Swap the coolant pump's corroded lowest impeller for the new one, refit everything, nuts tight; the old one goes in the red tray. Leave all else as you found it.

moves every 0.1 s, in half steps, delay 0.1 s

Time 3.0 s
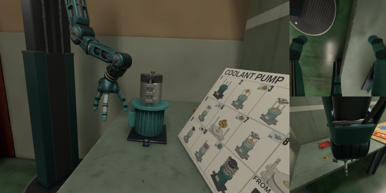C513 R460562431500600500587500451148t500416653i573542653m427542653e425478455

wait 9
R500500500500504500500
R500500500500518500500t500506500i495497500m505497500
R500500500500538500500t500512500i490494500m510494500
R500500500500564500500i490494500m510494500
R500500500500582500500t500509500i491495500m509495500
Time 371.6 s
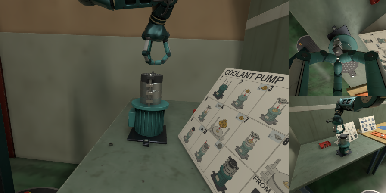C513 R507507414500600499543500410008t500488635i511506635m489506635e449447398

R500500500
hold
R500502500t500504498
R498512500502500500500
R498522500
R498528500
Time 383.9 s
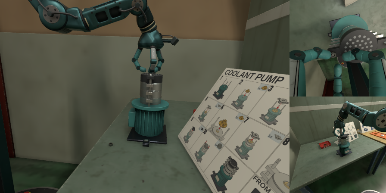C513 R507515411500600500424500435026t500477637i517510636m482510637e429469398

R540502527
R505498546t500501500
R481500552i501501500m506497498
R460504529
R452504495m501499499
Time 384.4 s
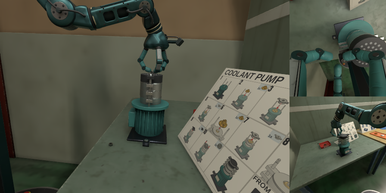C513 R508514418502600500424501435029t500479637i523513639m482511636e429469402

R455506465i495497498
R481502450i494496498
R521500456
R547502471i499500500
R536504497t500505497
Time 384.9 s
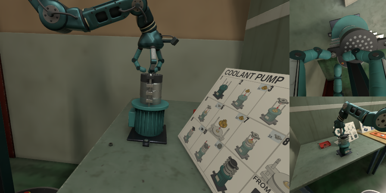C513 R507515411500600500424500435026t500477638i518510636m482510636e429470398

R506502520
R488498522
R488498516t500500501i501501501
Rt500499500
hold
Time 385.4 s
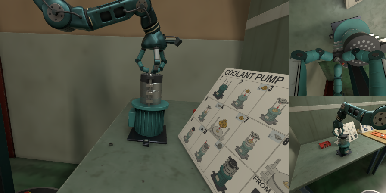C513 R506515414500600500424500435025t500479637i518511636m482510636e429470400

hold
hold
R502500498
R502500498
hold
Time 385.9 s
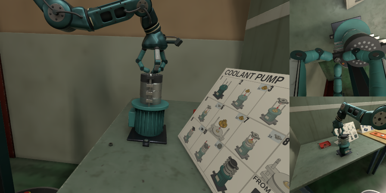C513 R507515414500600501424500435026t500478636i518511636m482510636e429470400

hold
hold
R500500498
R498496498i499500500
R496480496t500503499i496498498m503498498
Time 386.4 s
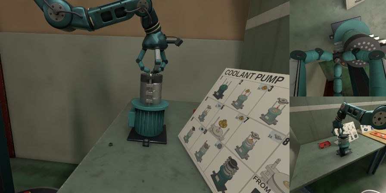C513 R507515414500600501424500435026t500478636i518511637m482510636e429470400

R494462490500504500500t500506497i492496495m507496496
R488444476500508500500t500500501i499500500m500500501
R479442462500512500500t500499502
R465456447500518502500t500498502m497502503
R451476435500524502500
